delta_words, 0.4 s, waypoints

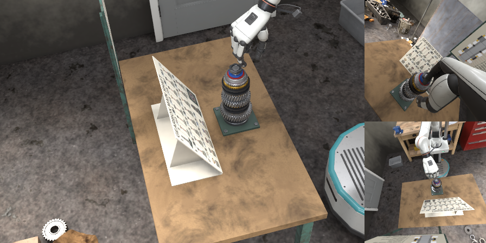R 139 1223 1351, -1 100 0, -86 -1 -51, 25, tips 21 31 176, 23 93 177, 9 62 105, -14 57 94, -30 55 85. Camera 1510, -7 75 66, 100 9 0

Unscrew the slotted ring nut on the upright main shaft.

R left 47 down 2 near 3 cw 1 open 6t500500500i497514502m500500500r500500500l500500500
